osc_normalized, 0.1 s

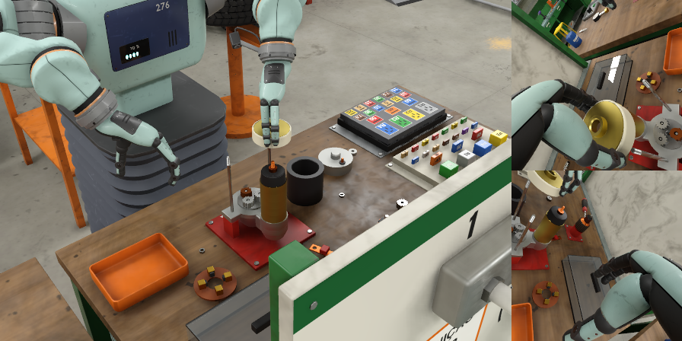R 446 -219 252, 0 0 -100, 76 65 0, 74, tips 12 -4 105, 18 82 106, 3 82 105. L 442 31 228, 0 0 -100, -76 65 0, 64, tips 12 -3 105, 18 -80 107, 3 -79 105. Base. Camera 1133 -520 795, -64 48 -60, 62 79 -3

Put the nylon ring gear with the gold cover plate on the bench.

[-0.001, 0.003, 0.001, 0.000, 0.000, 0.000, -0.85, 0.000, 0.000, 0.000, 0.000, 0.000, 0.000, 0.000, 0.000, 0.000, 0.064, 0.089, -0.046, 0.000, 0.000, 0.000, -0.21, 0.000, 0.000, 0.000, 0.000, 0.000, 0.000, 0.000, 0.000, 0.000, 0.000, 0.000, 0.000]
